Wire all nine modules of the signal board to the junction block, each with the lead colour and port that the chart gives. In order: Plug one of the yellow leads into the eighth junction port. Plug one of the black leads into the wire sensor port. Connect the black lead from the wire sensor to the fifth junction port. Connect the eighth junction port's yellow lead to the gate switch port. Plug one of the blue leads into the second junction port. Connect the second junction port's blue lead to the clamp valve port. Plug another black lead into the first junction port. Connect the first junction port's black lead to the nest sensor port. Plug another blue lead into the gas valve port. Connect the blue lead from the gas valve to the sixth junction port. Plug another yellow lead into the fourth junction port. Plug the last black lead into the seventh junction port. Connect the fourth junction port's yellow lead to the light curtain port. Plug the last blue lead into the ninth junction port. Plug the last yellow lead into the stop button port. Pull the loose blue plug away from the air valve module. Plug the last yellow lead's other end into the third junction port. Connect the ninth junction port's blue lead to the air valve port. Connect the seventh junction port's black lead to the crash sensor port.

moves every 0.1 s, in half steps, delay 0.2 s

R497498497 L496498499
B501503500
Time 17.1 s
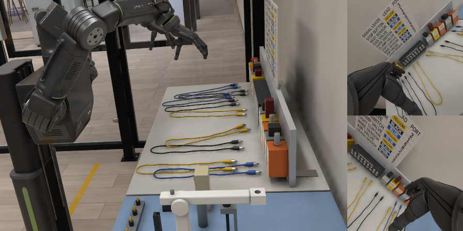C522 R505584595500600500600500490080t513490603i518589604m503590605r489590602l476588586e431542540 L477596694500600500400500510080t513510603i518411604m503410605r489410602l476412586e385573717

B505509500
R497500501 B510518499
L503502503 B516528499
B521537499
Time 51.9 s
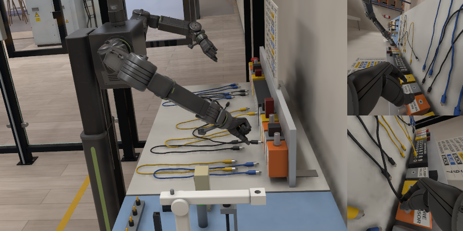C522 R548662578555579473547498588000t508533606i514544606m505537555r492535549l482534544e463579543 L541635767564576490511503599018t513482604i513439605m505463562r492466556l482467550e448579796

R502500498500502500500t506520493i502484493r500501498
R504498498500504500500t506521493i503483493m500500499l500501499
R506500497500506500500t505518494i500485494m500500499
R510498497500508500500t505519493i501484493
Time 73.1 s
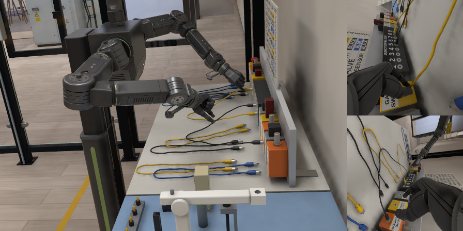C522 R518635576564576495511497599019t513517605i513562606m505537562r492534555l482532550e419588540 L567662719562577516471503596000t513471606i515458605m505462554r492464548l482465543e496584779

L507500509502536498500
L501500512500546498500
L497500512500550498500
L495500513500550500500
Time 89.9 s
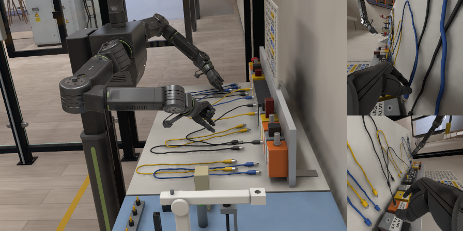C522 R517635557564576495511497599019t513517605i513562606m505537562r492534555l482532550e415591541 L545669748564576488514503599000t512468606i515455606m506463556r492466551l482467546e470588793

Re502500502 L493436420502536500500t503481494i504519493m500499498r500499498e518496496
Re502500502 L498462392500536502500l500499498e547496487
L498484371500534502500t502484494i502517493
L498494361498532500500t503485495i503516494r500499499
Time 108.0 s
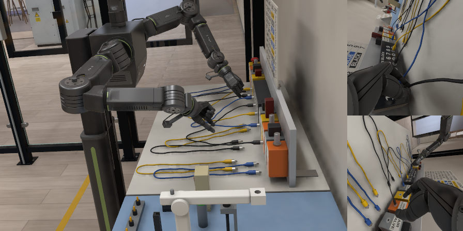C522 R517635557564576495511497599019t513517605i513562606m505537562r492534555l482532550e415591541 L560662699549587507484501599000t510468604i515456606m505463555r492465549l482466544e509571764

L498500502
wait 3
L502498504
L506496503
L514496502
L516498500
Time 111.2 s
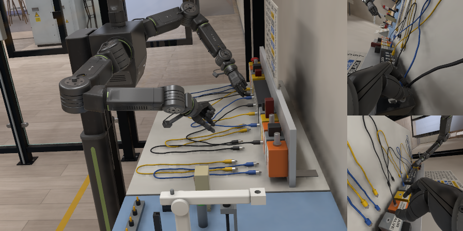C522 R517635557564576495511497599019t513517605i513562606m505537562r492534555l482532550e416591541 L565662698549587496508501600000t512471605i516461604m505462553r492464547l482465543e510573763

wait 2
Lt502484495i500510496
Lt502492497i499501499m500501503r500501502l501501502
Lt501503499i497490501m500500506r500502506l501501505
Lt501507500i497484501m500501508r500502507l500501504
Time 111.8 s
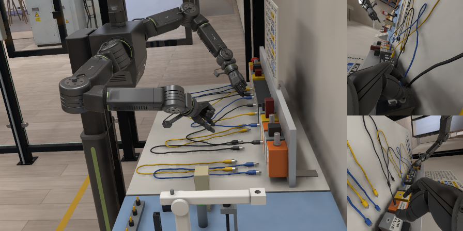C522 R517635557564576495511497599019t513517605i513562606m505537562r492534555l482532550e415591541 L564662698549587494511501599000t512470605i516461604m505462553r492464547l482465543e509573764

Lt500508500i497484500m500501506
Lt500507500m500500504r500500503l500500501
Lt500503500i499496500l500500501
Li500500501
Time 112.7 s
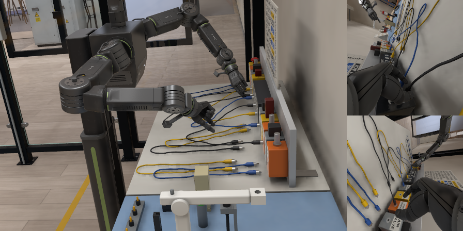C522 R517635557564576495511497599019t513517605i513562606m505537562r492534555l482532550e415591541 L565662698549587494512501599011t513477604i513444605m506463562r492466555l482467549e509573764

L491464507497508494500
L489466511497516490500
L489470513494524487500
L490472517492530483500
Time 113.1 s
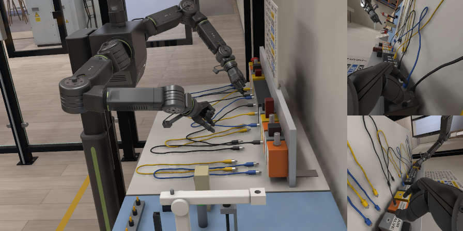C522 R517635557564576495511497599019t513517605i513562606m505537562r492534555l482532550e415591541 L564657699550586492514501599011t513477604i513444605m506463562r492466555l482467550e508570765

L492472519492532481500
L492476519492530483500
L494480515494526487500e473528531
L495486511495518491500
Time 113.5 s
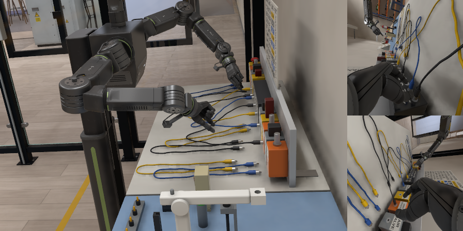C522 R517635557564576495511497599019t513517605i513562606m505537562r492534555l482532550e415591541 L562652701556581480530503595011t513477604i513444605m506463562r492466555l482467550e503573771

L497490506497512494500
hold
Le496510504
hold
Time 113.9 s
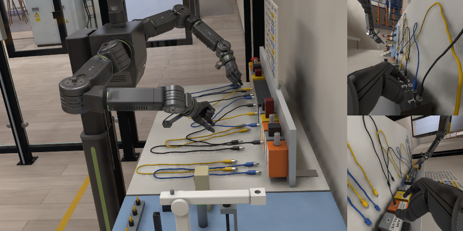C522 R517635557564576495511497599019t513517605i513562606m505537562r492534555l482532550e415591541 L562650702558577473540503592011t513477604i513444605m506463562r492466555l482467550e500576775

hold
hold
hold
L498506498500492500500
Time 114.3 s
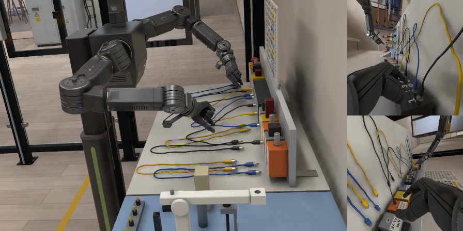C522 R517635557564576495511497599019t513517605i513562606m505537562r492534555l482532550e415591541 L562650702558577472540503591011t513477604i513444605m506463562r492466555l482467550e499578776

L499514494500482500500
L499524488500468500500
L500532484500460498500
L500534486500460498500
L501534488500466498500
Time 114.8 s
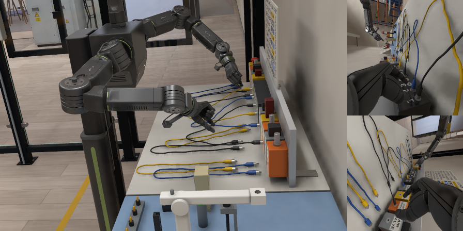C522 R517635557564576495511497599019t513517605i513562606m505537562r492534555l482532550e415591541 L562652701560577477533503594011t513477604i513444605m506463562r492466555l482467550e500578775

L499524492500478500500
hold
L498504500
hold
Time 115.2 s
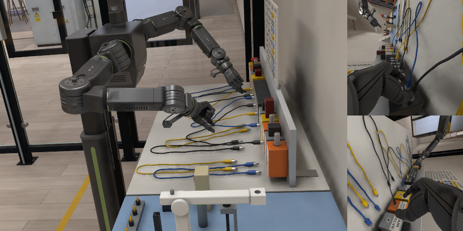C522 R517635557564576495511497599019t513517605i513562606m505537562r492534555l482532550e415591541 L563657699563577489513503599011t513477604i513444605m506463562r492466555l482467550e502579773

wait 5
L500498500
hold
hold
hold
hold
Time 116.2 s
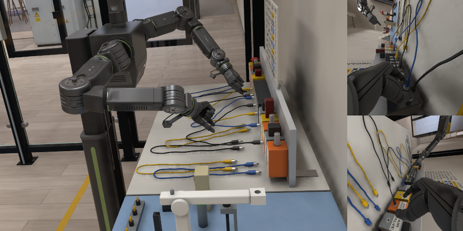C522 R517635557564576495511497599019t513517605i513562606m505537562r492534555l482532550e415591541 L563658699563577491512503599011t513477604i513444605m506463562r492466555l482467550e503579773

L498516502t500495500i500504500
L500530502
L500530502t500495500
Lt500495500i500504500
Lt500496500i501504500
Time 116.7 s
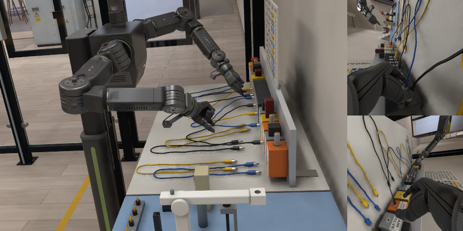C522 R517635557564576495511497599019t513517605i513562606m505537562r492534555l482532550e415591541 L563660699563577491512503599007t513474605i513446605m506463562r492466555l482467550e503581772

Lt500496500
Lt500495500i501504500
Lt500495500i500504500
Lt500495500
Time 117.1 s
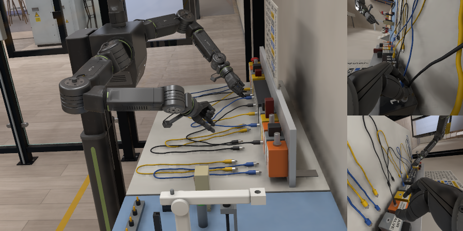C522 R517635557564576495511497599019t513517605i513562606m505537562r492534555l482532550e415591541 L564662699563577491512503599000t513469605i514451605m506463562r492466555l482467550e503583772

Lt500496499i500503499
Lt500490496i501509497m500500499r500500499l501500499
Lt501484494i503515495m500500497r500500497l501500498
L500498498498492500500t501484494i503516494
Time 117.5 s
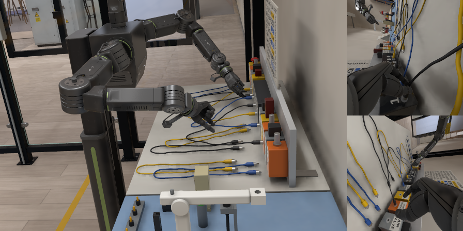C522 R517635557564576495511497599019t513517605i513562606m505537562r492534555l482532550e415591541 L563662699563577490512503599000t513467605i513452606m506463562r492466555l482467550e503583772

L500496496498476498500m500500497l500500498
L501496492500462498500t500486495i501511495m500500497r500500498l500500498
L503494492500454500500t499489497i500508497r500500498
L505496493500452500500m500500497l500500498
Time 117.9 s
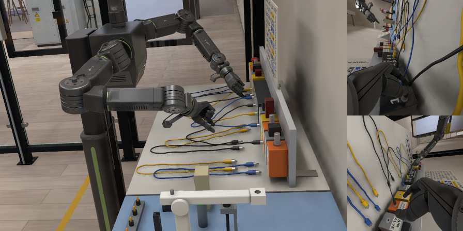C522 R517635557564576495511497599019t513517605i513562606m505537562r492534555l482532550e415591541 L563662699564577493508503600000t514467605i515453606m506463559r492466553l482467548e503583772

L508496495500450500500m500500499r499499499l500499499e521502473
L516498496500458500500e516510482
L526500499502472500500e511520489
L532500500e507520491
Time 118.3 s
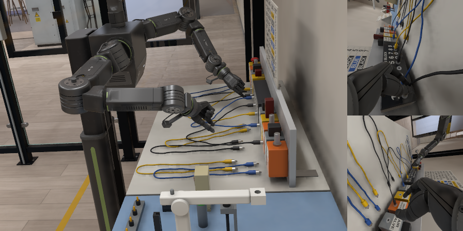C522 R517635557564576495511497599019t513517605i513562606m505537562r492534555l482532550e415591541 L563661698563577509482504598000t514467605i514452606m506463556r492466551l482466545e507580768

L532500502e506518495
L525500503500506498500
L519500506500522498500
L511502511500536498500
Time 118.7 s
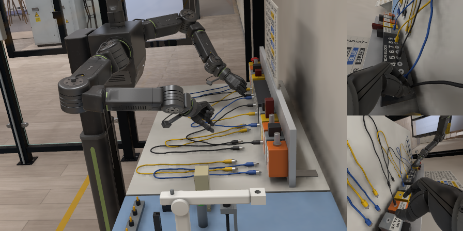C522 R516635557564576495511497599019t513517605i513562606m505537562r492534555l482532550e416591541 L566661697561577517470503595000t514471606i515457604m506463556r491465550l482466545e508583767

L504504514500546498500
L498504514500550498500t499484495i500504499
L495504513500550498500
L495502513500542498500
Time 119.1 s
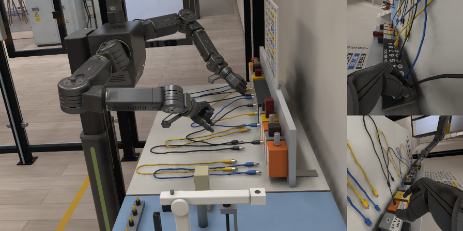C522 R516635557564576495511497599019t513517605i513562606m505537562r492534555l482532550e416591541 L566661698563577507486503599000t514471606i515458604m506463556r491465550l482466545e506582769

hold
hold
hold
hold
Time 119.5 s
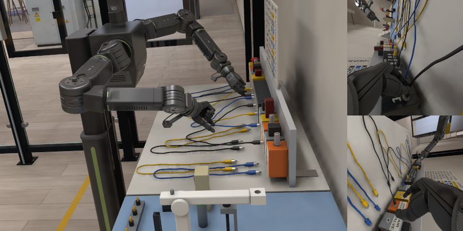C522 R517635557564576495511497599019t513517605i513562606m505537562r492534555l482532550e416591541 L565661699564576491510503599000t513467605i514455605m506463556r491465550l482466545e504583772

hold
hold
hold
hold
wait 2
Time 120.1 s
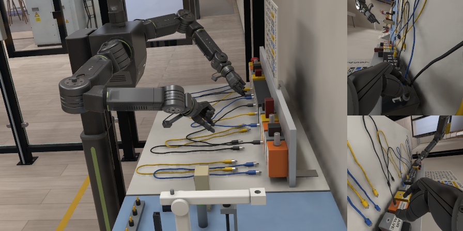C522 R517635557564576495511497599019t513517605i513562606m505537562r492534555l482532550e415591541 L565661699564576491511503599000t512465605i514454606m506463556r491465550l482466545e504583772

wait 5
Le502502498
Le494514505
Le489524509
L498500500e502502498
Le502502498
Le502502498
L500500500e454600535
Le467572528
Le487532513
